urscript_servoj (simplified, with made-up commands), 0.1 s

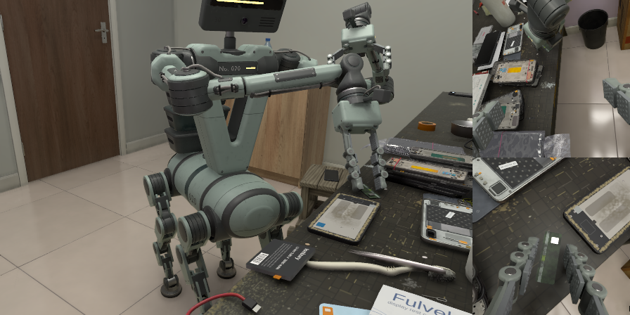R joints 86 15 -80 86 -132 98 86, 691 -30 23, 57 -22 -79, -37 -93 0, 34. L joints 63 58 -20 134 -92 89 13, 472 150 193, 59 -50 -63, -74 -64 -18, 116. Torso joints 239. Camera 1132 -583 285, -82 48 -32, 49 87 3
right: servoj([1.5090, 0.2565, -1.3953, 1.4972, -2.3083, 1.7140, 1.5046])
right: rq_move(179)
left: servoj([1.0940, 1.0067, -0.3422, 2.3446, -1.6120, 1.5467, 0.2219])
left: rq_move(0)
set_torso([0.239])

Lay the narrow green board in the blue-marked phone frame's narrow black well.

right: servoj([1.5066, 0.2572, -1.3960, 1.4962, -2.3075, 1.7113, 1.5046])
right: rq_move(215)
left: servoj([1.0946, 1.0061, -0.3430, 2.3435, -1.6123, 1.5470, 0.2215])
